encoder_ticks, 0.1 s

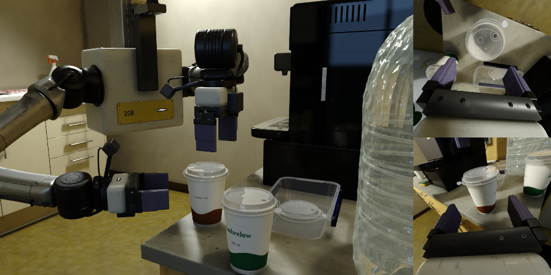R joints 42 58 -57 103 165 -22 79, 556 -208 836, 50 87 0, 87 -50 0, 94. L joints 98 -17 -88 30 95 -96 76, 627 -121 940, 0 0 -100, -48 88 0, 94. Torso joints 166. Base. Camera 1168 -543 1086, -79 58 -20, 59 81 -2
2526,2709,1401,3221,3925,1799,2952,94,3166,1858,1042,2395,3128,953,2914,94,166,0,0,2048

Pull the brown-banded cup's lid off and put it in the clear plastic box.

2540,2715,1396,3227,3922,1803,2967,94,3177,1852,1040,2380,3136,947,2906,94,152,0,0,2048
